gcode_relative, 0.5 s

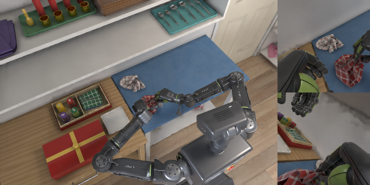R 506 2 924, 47 36 -80, 64 48 59, 0, tips 15 37 125, 22 51 126, 4 49 125, -13 47 122, -27 49 110. L 446 125 1003, 6 -26 -97, -100 6 -7, 35, tips 15 -22 124, 21 -72 126, 4 -72 126, -13 -72 122, -27 -74 110. Base. Camera -127 440 2206, 49 -24 -84, -49 -87 -4

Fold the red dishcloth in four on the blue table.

T1 G91 G1 X5.9 Y-6.3 Z71.9 A-5.1 B7.8 C-4.4 S0.0
T2 G91 G1 X-0.4 Y5.9 Z-0.5 A-14.1 B-1.2 C6.2 S35.3
